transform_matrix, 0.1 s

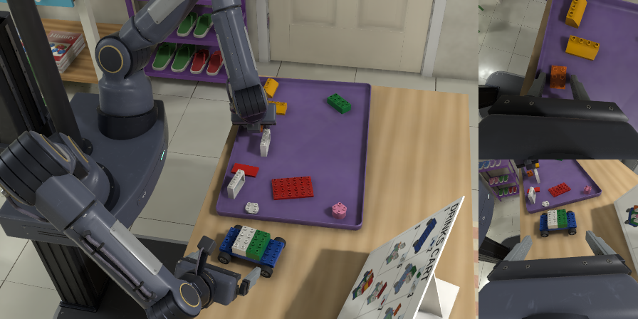R 449 -308 120, 15 81 -57, 98 -19 0, 110. L 394 214 22, -9 57 -82, 99 15 0, 50. Base. Camera 691 -958 1093, -21 68 -71, 97 22 -7
right matrix: 0.107 0.982 0.154 0.449 0.561 -0.187 0.807 -0.308 0.821 0.000 -0.571 0.120; gripper: 0.110
left matrix: -0.125 0.988 -0.090 0.394 0.810 0.154 0.565 0.214 0.572 -0.003 -0.820 0.022; gripper: 0.050
base: 0.000 0.000 0.000

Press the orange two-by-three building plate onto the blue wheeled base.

right matrix: 0.107 0.982 0.154 0.449 0.560 -0.187 0.807 -0.308 0.821 0.000 -0.570 0.120
left matrix: -0.124 0.988 -0.090 0.394 0.811 0.154 0.565 0.214 0.572 -0.003 -0.820 0.022; gripper: 0.010
